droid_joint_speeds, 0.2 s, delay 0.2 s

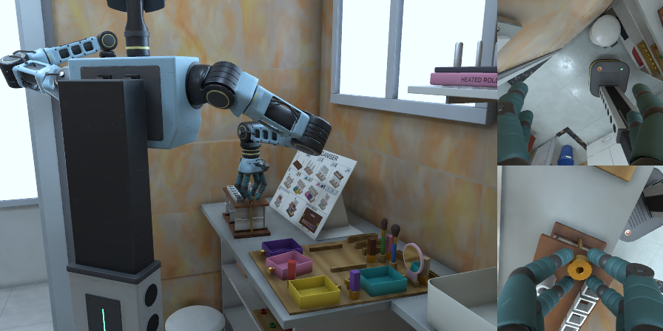R joints 41 51 -65 115 -123 89 90, 389 -188 149, 0 0 -100, -84 53 0, 14, tips 19 -15 131, 19 16 131, -19 15 131, -19 -15 131. L joints 147 82 -122 122 110 -107 131, 353 336 451, 0 0 -100, 0 -100 0, 112, tips 19 66 131, 19 -66 131, -19 -66 131, -19 66 131. Torso joints 861. Base. Camera -952 -696 568, 91 35 -21, 36 -93 -1

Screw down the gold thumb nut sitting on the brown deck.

[0.19, 0.06, -0.23, 0.01, 0.08, -0.12, -2.00, 0.87, 0.000, 0.000, 0.000, 0.000, 0.000, 0.000, 0.000, 0.000, 0.000, 0.000, 0.000, 0.000, 0.00, 0.00, 0.00, 0.00, 0.00, 0.00, 0.00, 0.00, 0.000, 0.000, 0.000, 0.000, 0.000, 0.000, 0.000, 0.000, 0.000, 0.000, 0.000, 0.000, 0.000, 0.000, 0.000, 0.00]
